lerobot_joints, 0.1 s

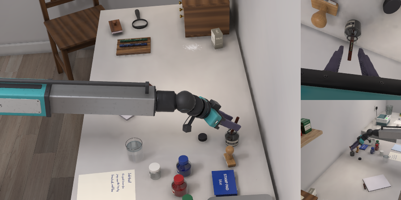R joints -1 82 327 26 -42 -38, 1063 90 840, 65 30 -70, -42 91 0, 45. Torso joints 624. Camera 877 -1291 2124, -6 77 -64, 100 0 -9
{"j1.pos": -0.6, "j2.pos": 82.0, "j3.pos": 326.8, "j4.pos": 26.0, "j5.pos": -42.0, "j6.pos": -37.6, "grip.pos": 35, "t1.pos": 624.5}

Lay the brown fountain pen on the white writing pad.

{"j1.pos": -0.7, "j2.pos": 81.9, "j3.pos": 328.9, "j4.pos": 26.2, "j5.pos": -41.6, "j6.pos": -37.1, "grip.pos": 25, "t1.pos": 624.5}
